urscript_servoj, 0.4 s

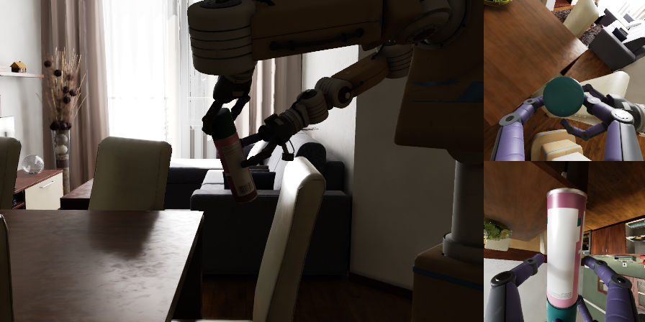R joints 85 -12 -121 63 0 1 4, 451 225 1069, 23 84 -49, -97 22 -7, 61, tips 0 -40 146, 0 38 147. L joints 61 64 -46 130 -70 -22 -121, 451 271 1152, 64 -34 -69, -4 -91 41, 49, tips 0 32 145, 0 -33 146. Torso joints 638. Camera -361 1024 1224, 70 -70 -14, -71 -71 1
servoj([1.4818, -0.2058, -2.1113, 1.0949, 0.0025, 0.0203, 0.0699]) # right
rq_move(131) # right
set_thumb([0.000, -0.040, 0.146]) # right
set_index([0.000, 0.038, 0.147]) # right
servoj([1.0674, 1.1177, -0.7989, 2.2608, -1.2298, -0.3845, -2.1108]) # left
rq_move(156) # left
set_thumb([0.000, 0.032, 0.145]) # left
set_index([0.000, -0.033, 0.146]) # left
set_torso([0.638])

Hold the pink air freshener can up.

servoj([1.4657, -0.2066, -2.0857, 1.0861, -0.0179, 0.0158, 0.0454]) # right
rq_move(137) # right
set_thumb([0.000, -0.036, 0.146]) # right
set_index([0.000, 0.036, 0.147]) # right
servoj([1.0641, 1.1216, -0.7966, 2.2610, -1.2238, -0.3807, -2.1129]) # left
rq_move(186) # left
set_thumb([0.000, -0.001, 0.132]) # left
set_index([0.000, 0.015, 0.123]) # left
